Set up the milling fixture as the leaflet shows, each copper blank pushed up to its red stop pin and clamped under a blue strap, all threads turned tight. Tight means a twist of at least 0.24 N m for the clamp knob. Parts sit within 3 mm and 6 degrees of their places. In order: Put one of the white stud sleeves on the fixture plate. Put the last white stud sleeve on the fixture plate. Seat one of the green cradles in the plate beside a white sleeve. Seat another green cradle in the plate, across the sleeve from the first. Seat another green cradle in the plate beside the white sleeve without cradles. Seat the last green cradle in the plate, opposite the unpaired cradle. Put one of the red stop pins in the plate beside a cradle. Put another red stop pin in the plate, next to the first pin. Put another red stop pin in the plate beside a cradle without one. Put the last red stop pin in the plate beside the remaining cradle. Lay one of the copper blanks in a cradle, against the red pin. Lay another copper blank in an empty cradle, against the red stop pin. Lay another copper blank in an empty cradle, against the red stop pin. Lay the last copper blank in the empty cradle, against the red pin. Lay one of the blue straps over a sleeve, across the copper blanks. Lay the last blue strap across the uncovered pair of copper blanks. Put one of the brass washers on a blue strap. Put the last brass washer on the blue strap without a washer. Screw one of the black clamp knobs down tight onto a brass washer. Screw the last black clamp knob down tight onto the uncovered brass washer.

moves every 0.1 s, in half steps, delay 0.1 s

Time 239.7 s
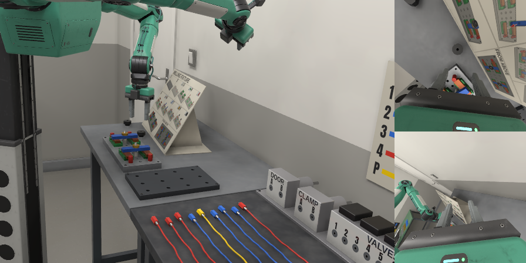C517 R535525584511549587578550462040e464486470 L452614667500600500593500463058e446509745

L501564543500496500500e483512505
L502556525
L501536517
L500516509
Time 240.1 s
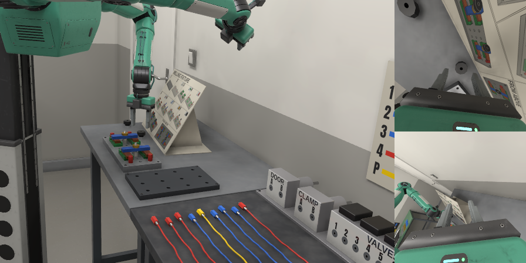C517 R536525583511549587578550462040e464486470 L453626675500600500594500465058e443512746

hold
hold
hold
hold
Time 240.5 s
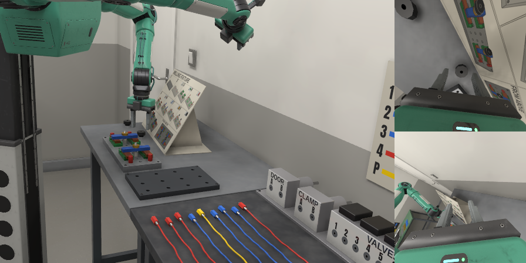C517 R535525583511549587578550462040e464486470 L452626675500600500594500465058e443512746

hold
L498498496
L498498496
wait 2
L501514497
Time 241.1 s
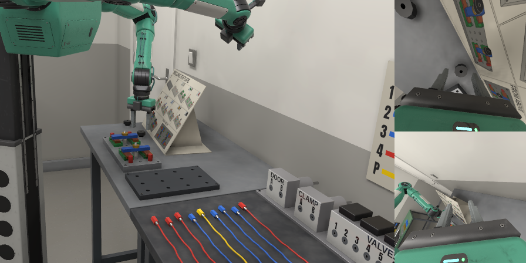C517 R535525584511549587578550462040e464486470 L453626675500600500594500465058e444512746

L501528497
L500532496
L499530498
L497518499
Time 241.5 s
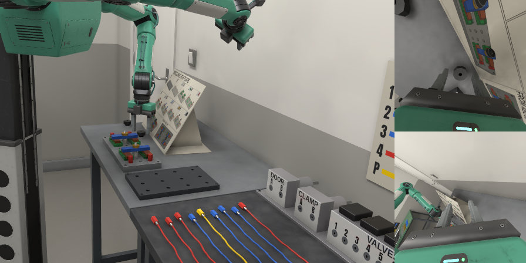C517 R536525583511549587578550462040e464486470 L453633675500600500594500465058e446516743

hold
hold
L497498499500500500466
hold
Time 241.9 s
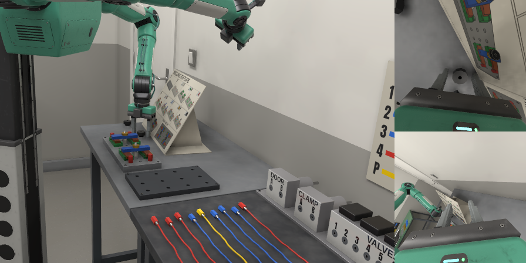C517 R535525584511549587578550462040e464486470 L453634675500600500594500465058e446517743

hold
hold
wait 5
L496498500
hold
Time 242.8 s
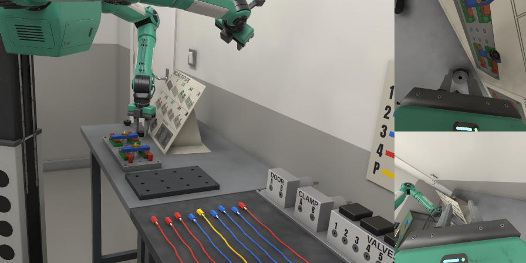C517 R535525584511549587578550462040e464486470 L453634675500600500594500465035e446517743

hold
hold
L498472496500506500500
L498444496500512500500
L498424496500518500500
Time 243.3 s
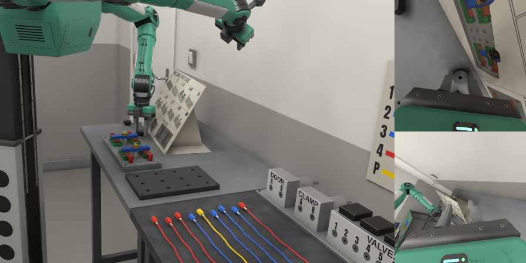C517 R536525584511549587578550462040e464486470 L453632675500600500593500463035e446515744

L498416490500522500500e481456517
L499416468502524499500
L500426445502524499500
L503452422500524500500
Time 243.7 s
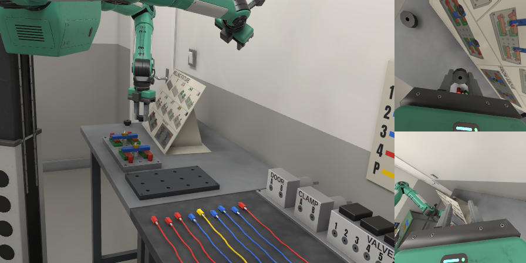C517 R535525584511549587578550462040e464486470 L453613670500600500585500447035e443507747

L505478406500526500500
L505492397500526500500e602554429
L503496398500524500500e602552418
L502498399500524500500e592552412
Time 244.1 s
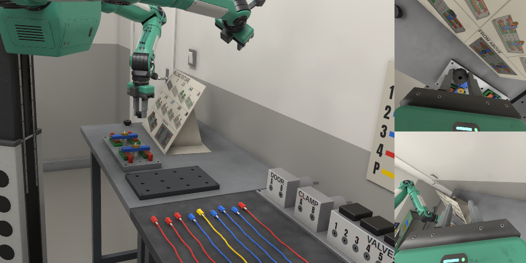C517 R536525584511549587578550462040e464486470 L455608650500600500573500432035e463518733

L502500399500524500500e585550404
L502500401500526500500e578542398
L502498401500526500500e571534397
L502498401498524501500e560530393
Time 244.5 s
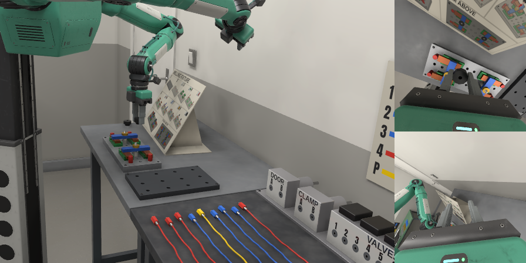C517 R535525583511549587578550462040e464486470 L456608628500600501559500419035e480528711

L502500401498524501500e552526394
L503500407499522498500e543520398
L503502418499518498500e532516409
L500512439498512501500e518516436
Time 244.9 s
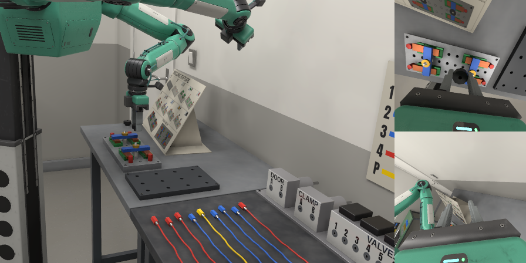C517 R536525583511549587578550462040e464486470 L457608607501600501544500410035e490533689

L499522463
L500526485
L499522498499500498500
L497512503
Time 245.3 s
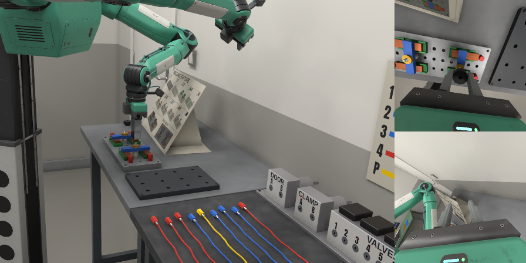C517 R535525583511549587578550462040e464486470 L457613600500600500541500409035e490537684

hold
hold
hold
hold
hold
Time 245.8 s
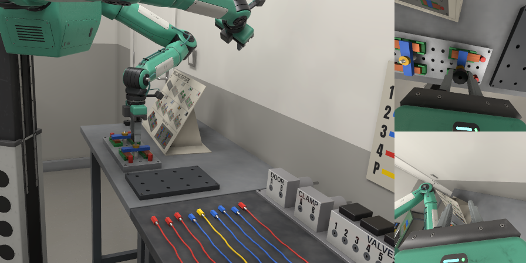C517 R535525583511549587578550462040e464486470 L457614600500600500541500409035e490537684

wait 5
L499502503
L499506503
L498508501
L498508501
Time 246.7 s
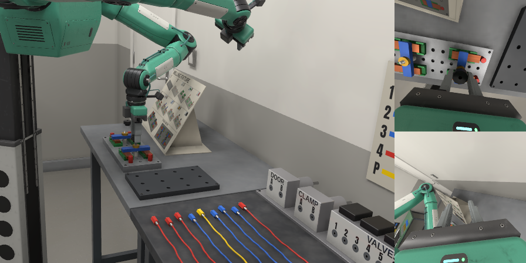C517 R535525583511549587578550462040e464486470 L457616601500600500541500409035e490538684

L498508501
L498508501
L498506501
L498504501
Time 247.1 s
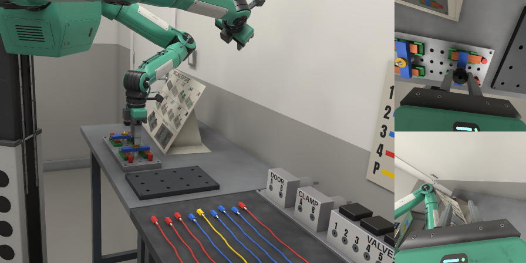C517 R535525583511549587578550462040e464486470 L457617601500600500541500409035e489538684

hold
hold
L498502501500544500500e519474483
L498504501500590500500
L498504501501606502500e536446462
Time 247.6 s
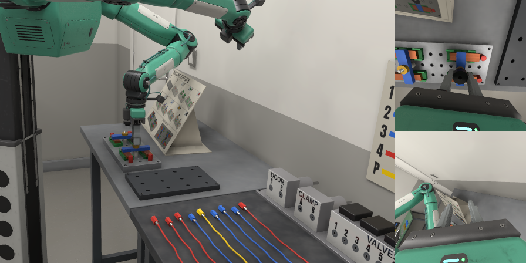C517 R535525583511549587578550462040e464486470 L457617601501600500509500400035e493534681

L498504501501608502500
L500502500500608500500e532444458
L500502500500608500500
L500502500500608500500e520458465
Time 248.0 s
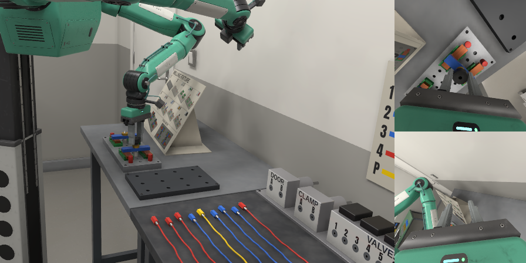C517 R535525583511549587578550462040e464486470 L457617601500600500434500425035e500522672

L500502500500608500500e510476478
L500502500501608502500e502494495
L500502500501608502500e500500500
L500502500500606500500e500502500
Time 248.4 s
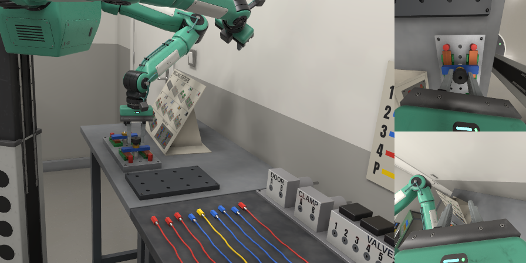C517 R535525583511549587578550462040e464486470 L457617601500600500400500497035e501519669

L498502501500606500500e500500500
L498502501501608502500e498504505
L498502501501608502500e500500500
L498502501501608502500e502496495
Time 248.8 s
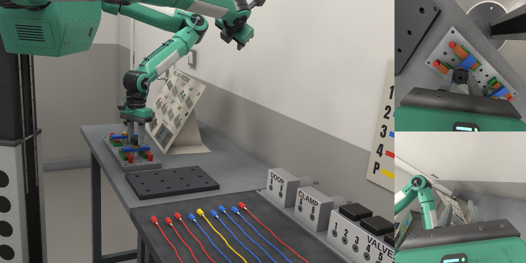C517 R535525583511549587578550462040e464486470 L457617601501600500422500563035e501519670

L498502501501608502500e502496499
L498502501501608502500e498504505
L498502501501608502500e499502503
L498502501501608502500e502494495
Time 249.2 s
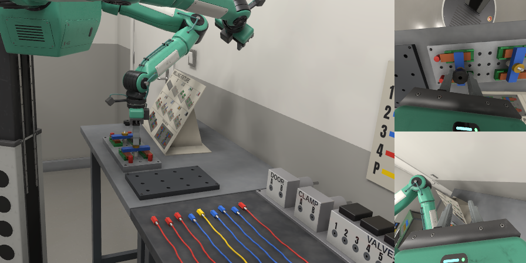C517 R535525583511549587578550462040e464486470 L457617600501600500503500600035e501519670

L498502501501608502500e501498497
L498502501501608502500e500500500
L498502501501606502500e500500500
L498502501500606500500e499500498
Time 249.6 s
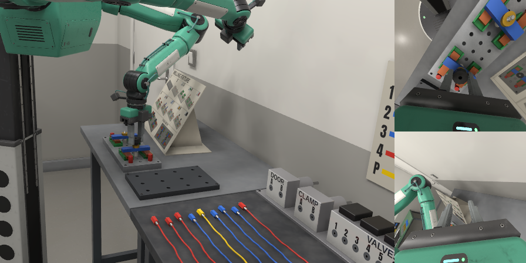C517 R535525583511549587578550462040e464486470 L457617600500600500574500567035e501519669

L498502501500608500500e505488487
L498502501500608500500
L499502503500600500500
L499502503500562500500
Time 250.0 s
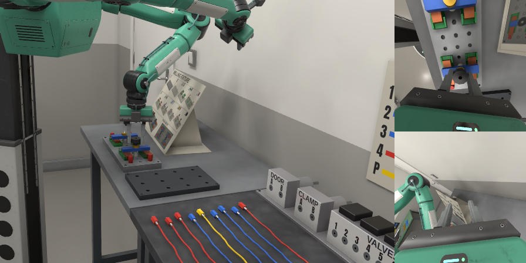C517 R535525583511549587578550462040e464486470 L457617600500600500600500494035e503512662

L499502503500522500500
hold
hold
L499498503500500500500
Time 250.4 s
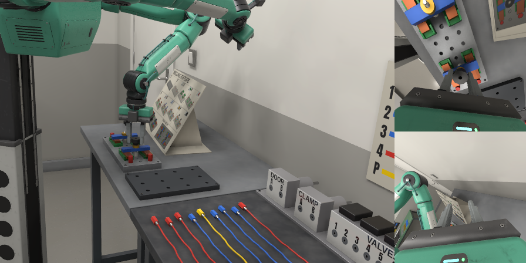C517 R535525583511549587578550462040e464486470 L457618600500600500599500484035e504510661

hold
hold
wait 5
L499498503500492500512
L498500501500452500500
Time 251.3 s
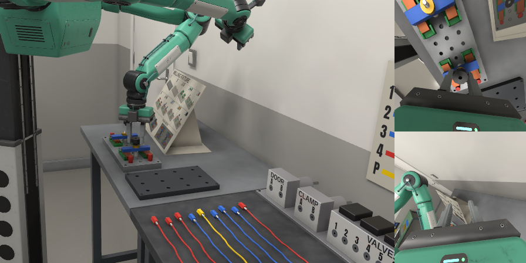C517 R535525583511549587578550462040e464486470 L457618600500600500599500484035e504510661

L498502501500412500500e476572570
L499502503502394499500e465588581
L498500505502392499500
L496500502499392498500
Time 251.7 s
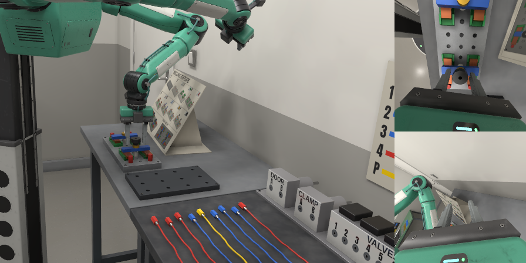C517 R535525583511549587578550462040e464486470 L458618601500600501588500548047e498526675

L497500497499392498500
L497498499499392498500
L498498501501392497500
L496500502500392500500
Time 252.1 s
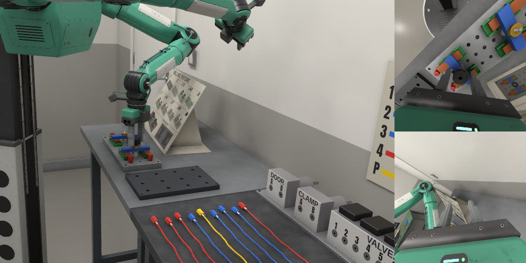C517 R535525583511549587578550462040e464486470 L458618601500600500524500597047e490538683

L498500501499392498500
L498500501501392497500
L497498499501392497500
L497498499500392500500
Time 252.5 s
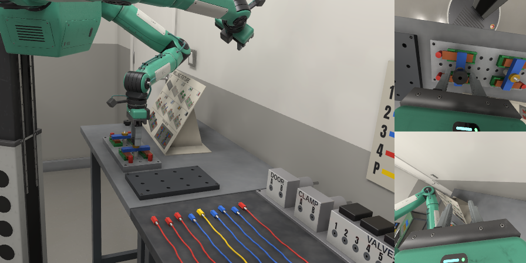C517 R535525583511549587578550462040e464486470 L458618601500600501445500584047e480549689

L497500499500392500500
L498500501501392497500e457542512
L498498501501392497500e463536510
L497498499499392498500e464530507
